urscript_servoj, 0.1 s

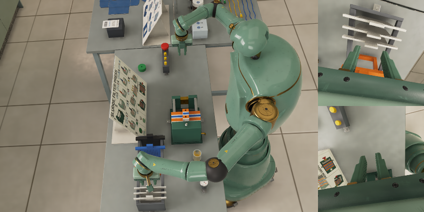R joints 50 72 -35 128 135 -134 9, 359 -344 239, -1 -1 -100, -100 0 1, 20. L joints 98 50 -104 72 123 -93 -42, 560 387 172, 0 0 -100, 100 -1 0, 46. Torso joints 341. Base. Camera 423 969 1584, 5 -58 -81, -100 2 -7
servoj([0.8707, 1.2637, -0.6183, 2.2401, 2.3567, -2.3362, 0.1526]) # right
rq_move(208) # right
servoj([1.7156, 0.8686, -1.8238, 1.2490, 2.1427, -1.6166, -0.7317]) # left
rq_move(149) # left
set_torso([0.341])
set_base([0.000, 0.000, 0.0000])

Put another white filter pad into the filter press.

servoj([0.8714, 1.2628, -0.6190, 2.2394, 2.3570, -2.3370, 0.1532]) # right
servoj([1.6971, 0.8627, -1.8223, 1.2455, 2.1271, -1.5962, -0.7355]) # left
set_base([0.000, 0.000, 0.0003])
